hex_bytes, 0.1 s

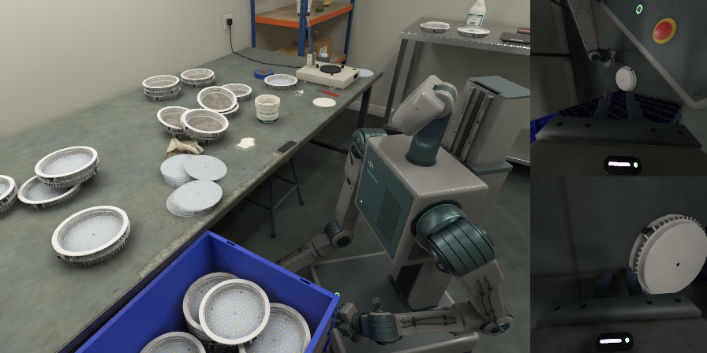R -21 1383 826, -12 97 -23, -44 -26 -86, 26. L 214 1021 587, -51 71 49, 51 71 -49, 26. Camera 1412, 0 59 81, 100 1 0

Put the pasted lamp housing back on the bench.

804812815800800800C37800800800800800800C28
